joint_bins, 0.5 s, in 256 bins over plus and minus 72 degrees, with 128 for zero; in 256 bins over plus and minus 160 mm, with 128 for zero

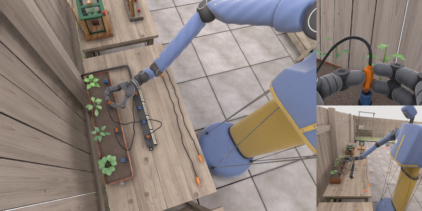R joints 17 57 -53 82 29 14 148, 869 -491 169, 94 34 0, 34 -94 6, 9, tips 0 -17 157, 15 14 160, -15 13 160. Torso joints 934. Base. Camera 813 -18 1170, -19 -33 -93, -92 39 5

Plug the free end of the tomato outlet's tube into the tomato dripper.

128 129 129 130 127 127 128 0 128 125 130 128 130 130 128 130 129 128 128 128 128
